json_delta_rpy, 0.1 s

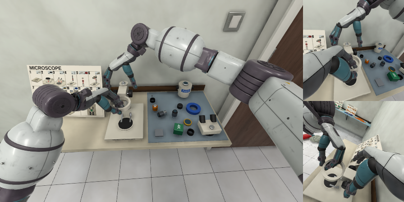R 770 118 965, -15 1 -99, 3 100 0, 112, tips 22 -8 153, 34 125 154, 9 124 154. L 646 124 921, 0 -57 -82, -100 1 0, 5, tips 22 -47 153, 34 -73 154, 9 -73 154. Base. Head -3 43. Camera 233 -4 1350, 73 -4 -68, -5 -100 0

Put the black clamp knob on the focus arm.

{"right": {"position": {"x": 2.5, "y": -17.1, "z": 14.1}, "rotation": {"roll": 0.0, "pitch": -0.5, "yaw": 1.5}, "grip": 0.91, "thumb": {"thumb_x": -0.1, "thumb_y": 1.9, "thumb_z": -0.1}, "index": {"index_x": 0.1, "index_y": -4.8, "index_z": 0.0}, "middle": {"middle_x": -0.1, "middle_y": -2.8, "middle_z": 0.0}}, "left": {"grip": 0.00}}
